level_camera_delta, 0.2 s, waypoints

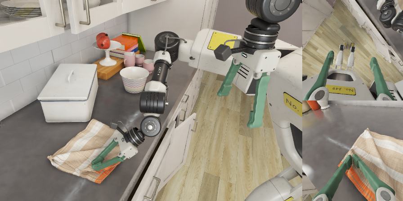R -163 612 493, -77 59 -25, -31 0 95, 2. L 240 287 434, 4 100 1, -24 -1 97, 124. Camera 643, 3 55 84, 100 -6 0

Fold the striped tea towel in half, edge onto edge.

R505500497500497500498 L500500500
